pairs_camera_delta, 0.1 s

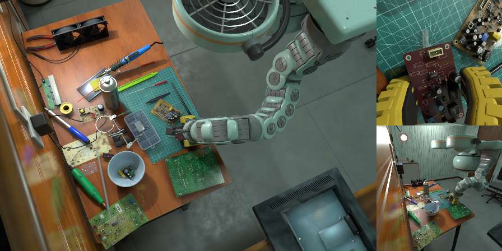R -3 19 1216, -30 1 96, -14 -99 -3, 47. Camera 1167, 9 -36 -93

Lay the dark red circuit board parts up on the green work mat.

position x=+0 y=+0 z=+0 rotation rx=-0.1 ry=+0.1 rz=+0.0 grip=+11
